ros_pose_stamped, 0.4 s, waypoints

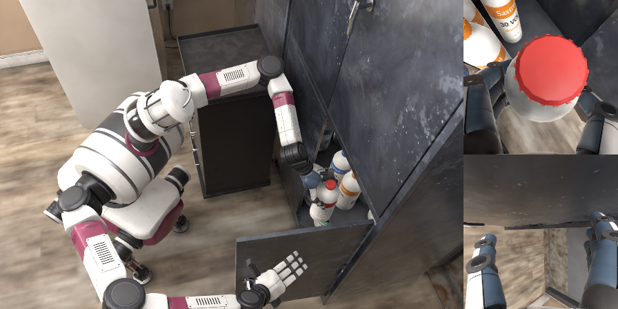R 784 -40 799, 10 79 -61, 45 51 73, 126, tips 0 -75 145, 23 74 147, 0 74 147, -23 74 147. L 784 328 713, 65 8 -76, 12 -99 0, 77, tips 0 49 145, 23 -40 147, 0 -45 147, -23 -43 147. Camera 866 -467 2081, -29 47 -84, 85 52 0
right_pose: {position: {x: 0.7844, y: -0.0396, z: 0.7990}, orientation: {x: -0.229, y: -0.867, z: -0.438, w: 0.059}}
right_gripper: {position: 0.1261}
right_thumb: {thumb_x: 0.0000, thumb_y: -0.0753, thumb_z: 0.1451}
right_index: {index_x: 0.0230, index_y: 0.0737, index_z: 0.1467}
right_middle: {middle_x: 0.0000, middle_y: 0.0737, middle_z: 0.1467}
right_ring: {ring_x: -0.0230, ring_y: 0.0737, ring_z: 0.1467}
left_pose: {position: {x: 0.7838, y: 0.3275, z: 0.7130}, orientation: {x: -0.936, y: -0.056, z: -0.346, w: 0.020}}
left_gripper: {position: 0.0768}
left_thumb: {thumb_x: 0.0000, thumb_y: 0.0495, thumb_z: 0.1449}
left_index: {index_x: 0.0230, index_y: -0.0404, index_z: 0.1467}
left_middle: {middle_x: 0.0000, middle_y: -0.0450, middle_z: 0.1467}
left_ring: {ring_x: -0.0230, ring_y: -0.0431, ring_z: 0.1467}

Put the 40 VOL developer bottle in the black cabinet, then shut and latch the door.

right_pose: {position: {x: 0.7836, y: -0.0399, z: 0.7995}, orientation: {x: -0.229, y: -0.867, z: -0.439, w: 0.059}}
right_index: {index_x: 0.0230, index_y: 0.0736, index_z: 0.1468}
right_middle: {middle_x: 0.0000, middle_y: 0.0736, middle_z: 0.1468}
left_pose: {position: {x: 0.9076, y: 0.3395, z: 0.6661}, orientation: {x: -0.930, y: -0.101, z: -0.350, w: 0.039}}
left_gripper: {position: 0.0618}
left_thumb: {thumb_x: 0.0000, thumb_y: 0.0158, thumb_z: 0.1391}
left_index: {index_x: 0.0230, index_y: -0.0212, index_z: 0.1437}
left_middle: {middle_x: 0.0000, middle_y: -0.0237, middle_z: 0.1446}
left_ring: {ring_x: -0.0230, ring_y: -0.0227, ring_z: 0.1437}
